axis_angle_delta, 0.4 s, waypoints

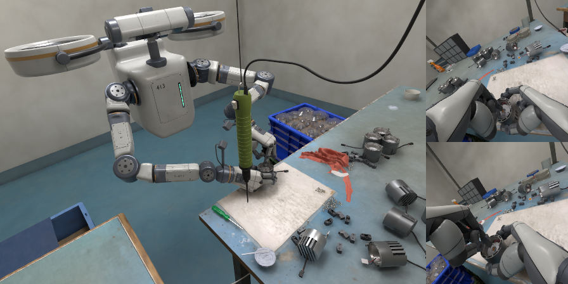R 471 139 34, -11 91 -41, 99 11 -1, 51, tips 15 14 124, 23 79 125, 6 80 125, -10 43 56, -22 42 51. L 466 140 70, 16 -9 -98, -90 -43 -11, 0, tips 21 -44 80, 17 -48 125, 6 -44 75, -10 -40 66, -22 -39 60. Camera 953 -381 614, -72 46 -52, 60 79 -11

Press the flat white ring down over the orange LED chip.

right position: 0.0 0.0 0.0; rotation: 0.31 -0.93 0.18 0.1; gripper: 3.6; thumb: -0.2 0.8 -0.1; index: 0.0 -0.4 0.0; middle: 0.0 -0.4 -0.1; ring: 0.0 0.0 0.0; little: 0.0 0.0 0.0
left position: 0.0 -0.1 -1.4; thumb: 0.0 0.0 0.0; index: 0.0 0.1 0.0; middle: 0.0 0.0 0.0; ring: 0.0 0.0 0.0; little: 0.0 0.0 0.0
